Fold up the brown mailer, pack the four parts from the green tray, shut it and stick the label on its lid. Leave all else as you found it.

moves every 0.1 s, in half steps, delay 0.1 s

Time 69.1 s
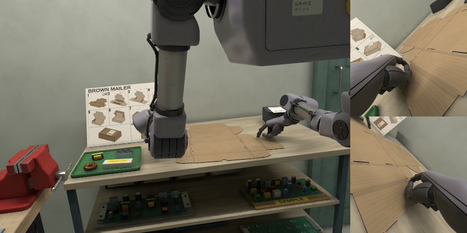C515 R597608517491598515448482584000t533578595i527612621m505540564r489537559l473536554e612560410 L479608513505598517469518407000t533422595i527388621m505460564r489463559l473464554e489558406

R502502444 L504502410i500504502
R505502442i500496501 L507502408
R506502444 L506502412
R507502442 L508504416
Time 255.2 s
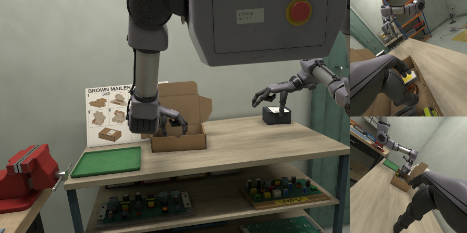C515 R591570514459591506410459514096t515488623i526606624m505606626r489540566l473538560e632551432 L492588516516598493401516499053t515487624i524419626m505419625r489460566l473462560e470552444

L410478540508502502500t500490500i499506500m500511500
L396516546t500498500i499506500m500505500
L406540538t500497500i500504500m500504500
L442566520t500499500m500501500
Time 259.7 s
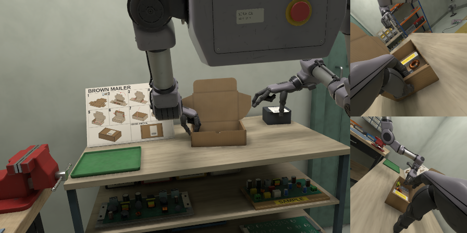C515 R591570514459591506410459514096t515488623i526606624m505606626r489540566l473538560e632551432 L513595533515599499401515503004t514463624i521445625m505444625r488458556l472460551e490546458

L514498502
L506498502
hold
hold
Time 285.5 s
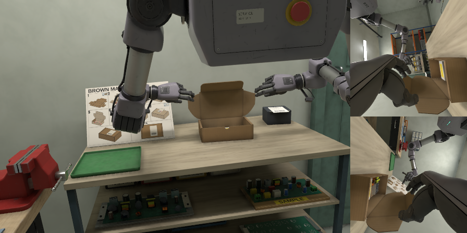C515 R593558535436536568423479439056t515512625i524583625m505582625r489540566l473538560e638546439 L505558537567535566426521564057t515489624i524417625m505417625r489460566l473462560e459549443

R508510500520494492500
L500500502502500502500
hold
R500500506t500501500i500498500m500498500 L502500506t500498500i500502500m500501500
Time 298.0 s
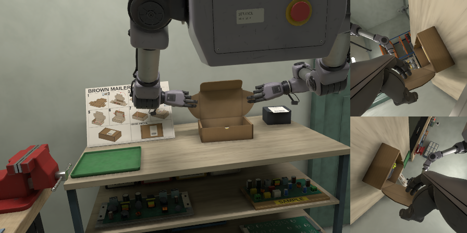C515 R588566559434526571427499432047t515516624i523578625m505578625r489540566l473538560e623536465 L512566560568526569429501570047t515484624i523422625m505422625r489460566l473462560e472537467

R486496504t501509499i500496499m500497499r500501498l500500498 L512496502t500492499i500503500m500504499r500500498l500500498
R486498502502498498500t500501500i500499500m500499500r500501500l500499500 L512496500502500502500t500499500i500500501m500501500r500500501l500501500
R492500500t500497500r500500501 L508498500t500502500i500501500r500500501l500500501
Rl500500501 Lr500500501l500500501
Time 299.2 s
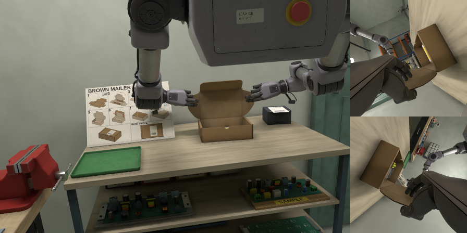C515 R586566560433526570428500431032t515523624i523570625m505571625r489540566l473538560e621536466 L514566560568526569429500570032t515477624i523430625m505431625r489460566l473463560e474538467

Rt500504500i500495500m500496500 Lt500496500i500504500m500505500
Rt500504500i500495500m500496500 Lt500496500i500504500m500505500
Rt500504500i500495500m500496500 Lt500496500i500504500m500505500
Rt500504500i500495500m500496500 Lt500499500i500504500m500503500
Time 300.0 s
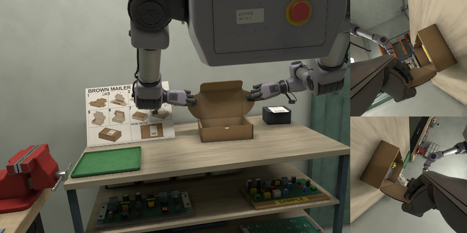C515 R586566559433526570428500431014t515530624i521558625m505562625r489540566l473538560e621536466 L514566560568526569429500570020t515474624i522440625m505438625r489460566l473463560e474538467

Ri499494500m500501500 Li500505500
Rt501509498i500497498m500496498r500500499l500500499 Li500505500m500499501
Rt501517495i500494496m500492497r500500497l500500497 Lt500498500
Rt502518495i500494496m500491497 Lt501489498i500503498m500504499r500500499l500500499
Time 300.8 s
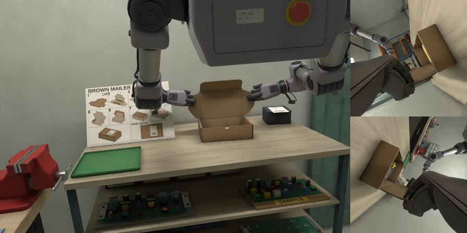C515 R586566559433526570428500431003t515536623i521552624m505557624r489540562l473538556e621536466 L514566560568526569429500570005t516464623i521448625m505442624r489460564l473463557e474538467

Rt501513496i499490497m500492497r500500497l500500498 Ll500500498
Rt502514496i499490497m500492497l500501498 Lr500500497l500500498
Rt502514495i499490496r500501497l500501498 Lt501487496i499512495r500499497l500500498
Rt502515495i499489495l500501498
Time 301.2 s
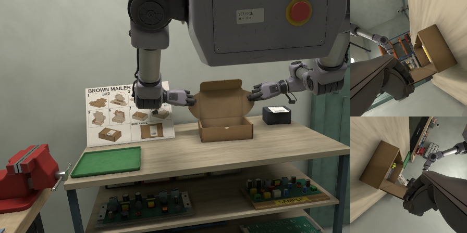C515 R586566559433526570428500431002t515536623i521551625m505555624r489540559l473538554e621536466 L514566560568526569429500570003t515464623i521449625m505444623r489460561l473463555e474538467

Rl500501498 Lt501486496i499512495r500499497l500499498
Rr500501499
R498502492500506500500 L502502492500494500500
R492506478502512502500 L508506476502488498500i499513494m500505498r500499499l500499499
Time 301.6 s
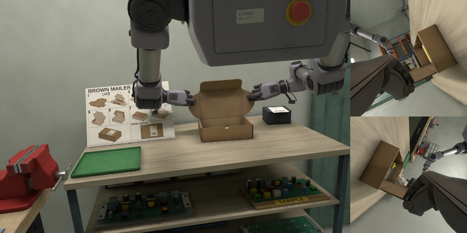C515 R586566559433526570428500431001t515536623i521551625m505555624r488541557l472539551e621536467 L514566560568526569429500570003t515464623i521449625m505445623r488459557l473462553e474538467

R488510464504518504500t502516494m500493496r500502499l500501499 L514510464504482496500
R484508464504520504500t502518493m500493496 L518508462504480496500t502484495i499514495m500505499r500498499l500499499
R476508470506524506500t503519493i499490496m500493497 L524506470506478496500t503482494i499513495m500505499l500499499
R470506478508530506500 L530504476508472494500t503481493
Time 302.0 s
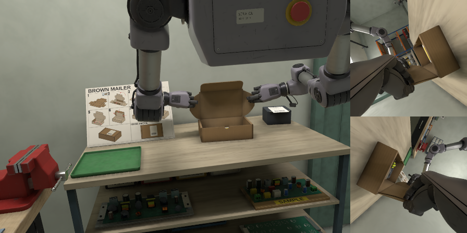C515 R584567554440524577421500439000t514537623i521550624m505553623r488543555l472540551e622545454 L516567555561523576422500562000t514465623i521452624m505447622r488458556l472461552e474547455

R466504482510532508500i499489496 L534504482510468492500t503479492i499513494
R464504488510534508500 L538504488510466492500
R462502494510536508500 L538502494510464492500t503481493
R462502498508538508500t502516494i499487494 L536502498508462490500i499515493
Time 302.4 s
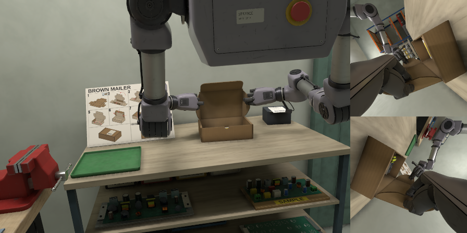C515 R579567551458516589410500457000t515538623i521550625m505552623r488543555l472540550e617554439 L521567551544516588410501544000t515463623i521451625m505449623r488457555l472460551e481555440

R470506492504532514500 L528506492504468486500
R484514482500520524500 L516514482500480476500
R492522474496510534500 L508520474494490468500
R496528468492504538500 L502526468490496462500
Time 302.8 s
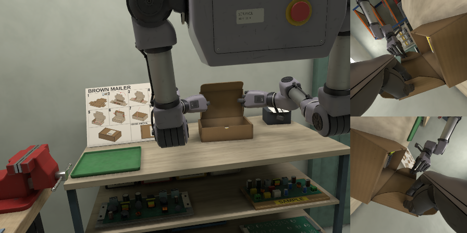C515 R574568549477510597403491478000t514538623i521550625m505552623r488543555l472540550e608559428 L526568550525510596403510524000t515463623i521451625m505449623r488457555l472460551e492559429

R498530464488498538500 L500530464486502462500
R498528464486494536500 L496530464484506464500
R500526464488492528500t506517494i499489495 L494526464488510472500
R500526460490490516500 L492526460492512486500t507482494m500506498
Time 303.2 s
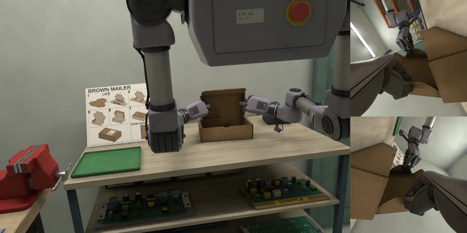C515 R574573543475511596409464481000t511538623i521549625m505553624r488543555l472540550e612559422 L525573543527511596409537521000t512463623i520452625m505447624r488457555l472460551e487560423

R500526458494490504500 L490526460494512496500
R500526458496490500500t509518493i499491495m500492496 L490526462494512500500
R498524462496490496500 L490524464496512504500t509481493m500507496
R498522466496490494500 L492522468496512508500
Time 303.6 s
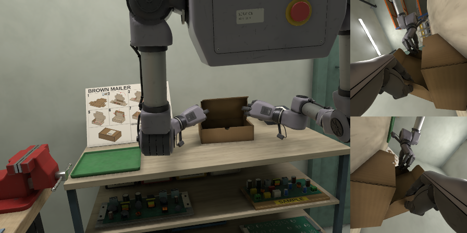C515 R574578535469514594412458477000t511538623i521548624m505554624r488543555l472540550e615559418 L524578535534514593413543526000t511463623i520453624m505446624r488457555l472460551e481560419

R498522470496490492500 L492520472496512508500
R500520474496490492500 L492520474496510508500
R500518480496492492500 L494516480496508508500t511481493
R500512488t510517494 L496510488
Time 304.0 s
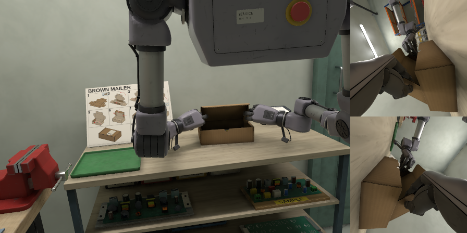C515 R574582529463517592412462472000t511538623i521549624m505554624r488543555l472540550e616559414 L522582530540517590413538532000t511463623i520453624m505447624r488457555l472460551e478560417

hold
hold
L500500498500500500500
Lt512480493
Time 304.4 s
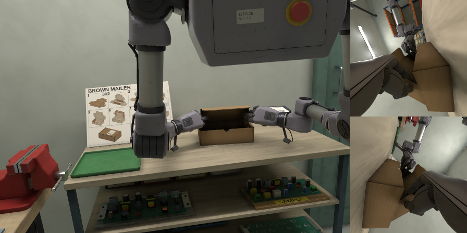C515 R574583527463518591411464471000t512538623i521549624m505554624r488543555l472540550e617559414 L522583529541519589413537532000t512464623i520453624m505447623r488457555l472460551e478560416

Rt510518493
hold
L500500498500500500500
hold
Rt511518493i499490496m500491495
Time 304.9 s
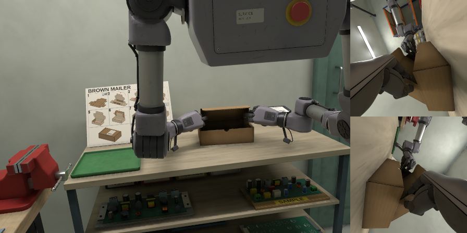C515 R574583527463518591411464471000t512538623i521549624m505554624r488543555l472540550e617559414 L522583529540518590412536532000t513464624i520453624m505447623r488457555l472460551e478560416

hold
Lt511481492i499513494m500506497
Lt506491497i499506497m500503499
Lt499500500i500501500m500500501
Lt500501500i500499500m500499500
hold
Lt501500500i500500499m500499499
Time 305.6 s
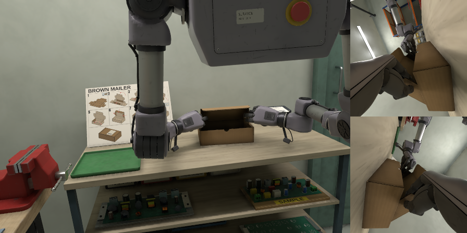C515 R574583527463518591411464471000t513538623i521549625m505554624r488543555l472540550e617559414 L522583528540518590412536532004t511466624i521450626m505446624r488457555l472460551e478560416

Rt512518493 Lt501500500i500496501m500498500
Lt502504500i501493499m500494501r500501501l500500501
Lt503508500i501485499m500490501r500502505l500501504
Lt504512500i502481499m500488501r500501505l501502505
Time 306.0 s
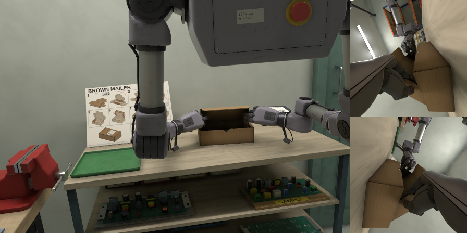C515 R574583527463518591411464471000t514537623i521549625m505554624r488543555l472540550e617559414 L522583528540518590412536532007t512468624i521448626m505444624r488457556l472460551e478560416

Lt502506500i501486500r500501505l501502506
Lt501501501r500501505
Lt500498500r500501505l500500503
L498502482498504500500t500498500r500501504
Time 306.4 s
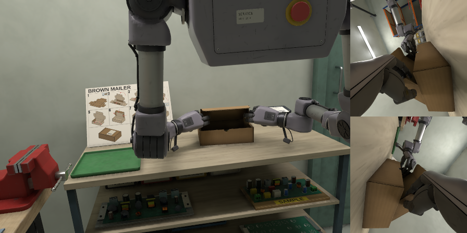C515 R574583527463518591411464471000t514537623i521549625m505554624r488543555l472540550e617559414 L522583528540518590413536532030t515477624i522431625m505432625r489459562l473462558e478560416

L496502456l500500501
L480502436
L458500434498500498500t500501500i500499500m500499500
L442480442478502490500t500505500i500495500m500495500
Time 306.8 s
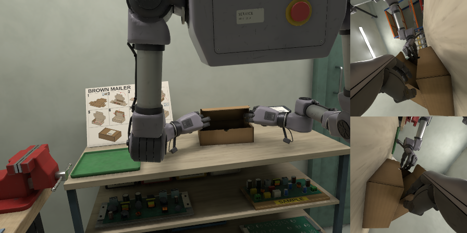C515 R574583527463519591411464471000t514537623i521549625m505554624r488543555l472540550e617559414 L520583519542519589413537533029t515475624i522431625m505432625r489460566l473462559e472560406

L436452448446504480500t500508500i501492500m500492500
L458426468426506472500t500510500i501490500m500489500
L482410488418506468500t500511500i501490500m500489500
L512402510420504468500
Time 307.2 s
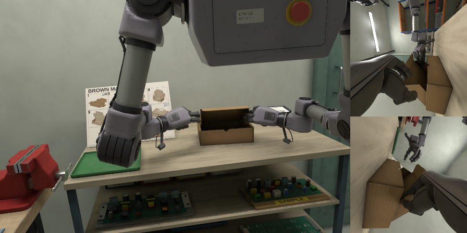C515 R573583527463519591411464471000t514537623i521549625m505554624r488543555l472540550e617559414 L509575510548541578419555520043t515482624i523424625m505424625r489460566l473462559e459556400

L540400522426504472500
L566406524442502476500
L586422518464500486500
L586452510484500492500
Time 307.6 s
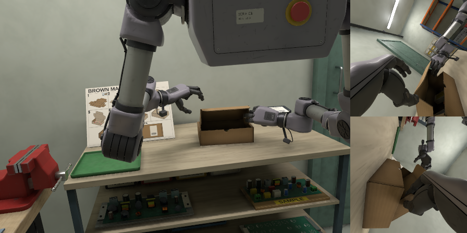C515 R573583527463518591411464471000t514537623i521549625m505554624r488543555l472540550e617559414 L517556512560563549432573489058t515490624i524417625m505417625r489460566l473462559e463558409

L566486510494500498500
L542516510
L526540512500500500500
Rt506509497i500495498m500495498 L516544508
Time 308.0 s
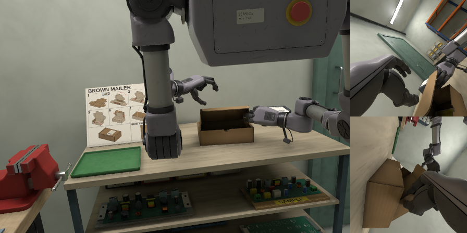C515 R574583527463519591411464471000t514537623i521549625m505554624r488543555l472540550e617559414 L532552515562565544434574483058t515490624i524417625m505416625r489460566l473462559e489561415

Rt499500500i500499500m500499500 L506526504
Rt500499500i500501500m500501500
hold
Rt502500500i500501500m500501500 L500500500
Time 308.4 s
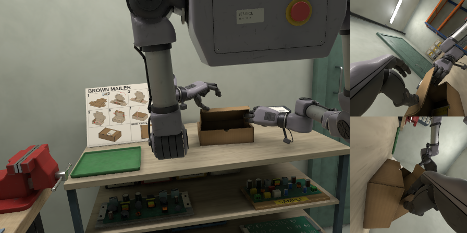C515 R574583527463519591411464471002t512535623i521550625m505555624r488543555l472540550e617559414 L533557516562565544435574483058t515489624i524417625m505416625r489460566l473462559e490561415

Rt502499500i500502500m500501500
Rt502496500i501505500m500506500
Rt502490500i501514501m500510500r500498504l500499504
Rt502487501i501515501m500511501r500497506l500499505
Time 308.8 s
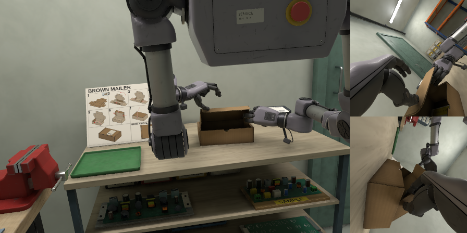C515 R574583527462519591412463471008t514533623i521553625m505559624r488543555l472540550e617559414 L533557516562565544435574483058t515489624i524417625m505416625r489460566l473462559e491561415

Rt501492501i501512500r500499506l500499505
Rt500498501i501506500r500499506l500499504 Lt499501500
Rt500502500r500499505l500499504
R500500486l500499503
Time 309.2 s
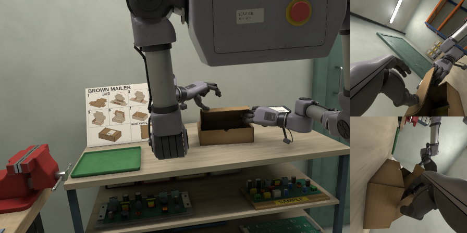C515 R573583527462519591412463471029t515523625i522567625m505568625r489541563l473539557e617559414 L533557516562565544435574483058t515489624i524417625m505416625r489460566l473462559e491561415

R500500460l500499502
R512500438r500500501
R534498432
R562482456490500498500
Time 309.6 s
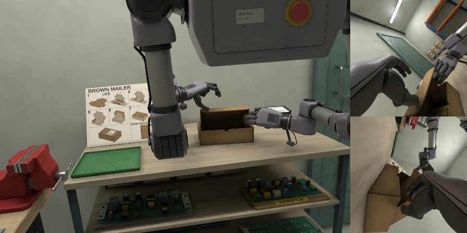C515 R576583516462519591412463471028t515525624i522568625m505568625r489540566l473538559e622558404 L533557516562565544435574483058t514489624i524417625m505416625r489460566l473462559e490561415

R586454494474498492500 Lt501502501
R578438540458496486500
R552436578448494482500
R518452602444496482500t500497500i500504500m500504500 Lt501501500
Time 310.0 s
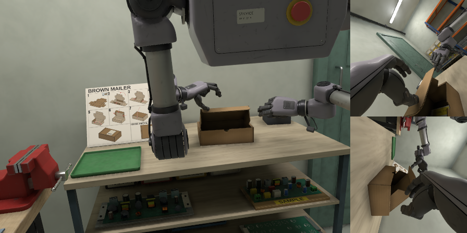C515 R591574521463545581409465478028t516525624i522568625m505568625r489540566l473538559e637552409 L534557516562565544435574483059t515490625i524417625m505416625r489460566l473462559e490561415

R500466618442498482500t499493500i501508500m500508500
R478480620444500482500t500490500i501510500m500510500
R454486614448500482500t500489500i501511500m500511500
R432496602456498486500t500492500i501508500m500508500
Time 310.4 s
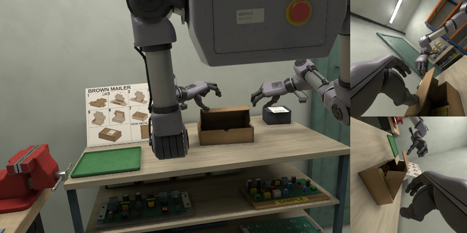C515 R590570542468574559406469488044t515517624i523577626m505577625r489540566l473538559e625553436 L534557516562565544435574483059t515490625i524417625m505416625r489460566l473462559e491561415

R416508588468498488500t500495500 Lt500501499
R406526576476498490500
R398544564480498492500
R404556548482498494500
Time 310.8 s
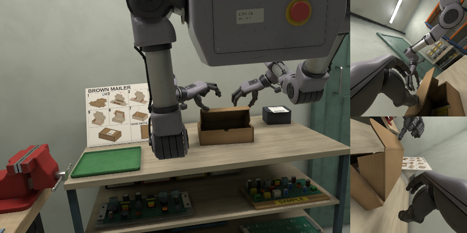C515 R573573559474588539404474493056t515511624i524583625m505583625r489540566l473538559e603542463 L533557516562565544435574483059t515490624i524417625m505416625r489460566l473462559e491561415

R414560530486500494500
R430568508490500496500
R446574490
R466562484
